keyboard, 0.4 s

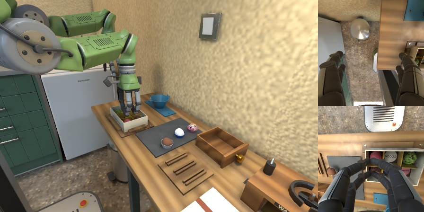R -106 306 559, 4 99 -14, -57 13 81, 0, tips 18 -7 147, 18 6 147, -18 7 146, -18 -6 147. L -250 230 870, 1 100 0, 56 -1 -83, 126, tips 18 74 147, 18 -74 147, -18 -74 147, -18 74 147. Base. Camera 388, 1 45 89, 100 -3 0

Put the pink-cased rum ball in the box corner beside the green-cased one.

R> d85 r8 s7 i3 j1 z32 thumb 0 -16 1 index 0 17 1 middle 0 17 1 ring 0 -17 1
